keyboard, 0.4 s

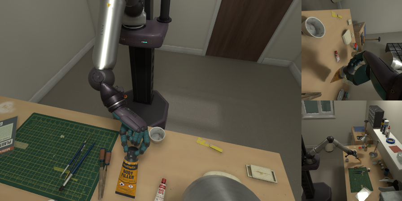R -50 467 223, -11 75 -65, 98 0 -17, 23, tips 16 28 124, 24 67 126, 5 64 124, -10 43 56, -22 42 51. Camera 632, 1 73 68, 100 -1 0

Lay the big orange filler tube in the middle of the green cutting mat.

> a83 r12 w25 k1 e1 x14
